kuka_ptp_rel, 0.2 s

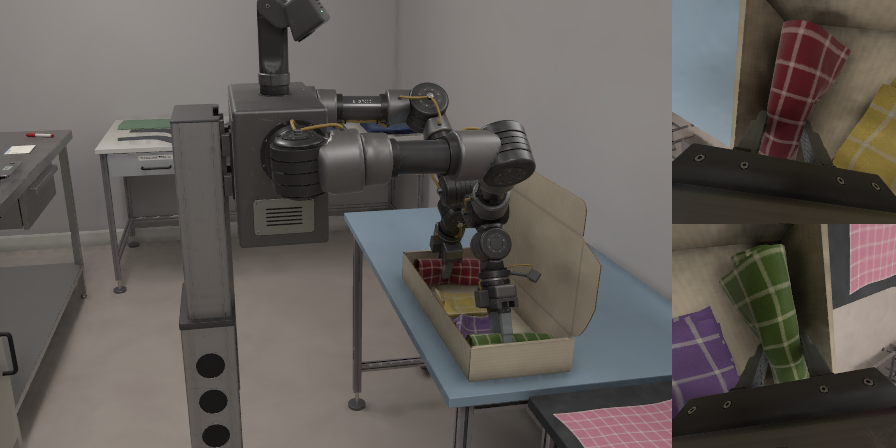R joints 93 2 -136 91 -70 1 -2, 500 -214 53, 2 -44 -90, 0 -90 44, 45. L joints 94 -1 -137 90 -69 1 -1, 504 194 54, 5 44 -90, 0 -90 -44, 45. Torso joints 789. Base. Camera -65 -1397 776, 16 93 -34, 98 -17 -1

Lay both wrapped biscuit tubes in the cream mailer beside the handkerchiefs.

R: PTP_REL {A1 -0.72, A2 -0.76, A3 -0.04, A4 -1.08, A5 0.07, A6 0.07, A7 -0.03}
R: GRIP(40.2)
L: PTP_REL {A1 -0.77, A2 -0.79, A3 -0.06, A4 -1.21, A5 0.02, A6 0.11, A7 -0.10}
L: GRIP(39.8)
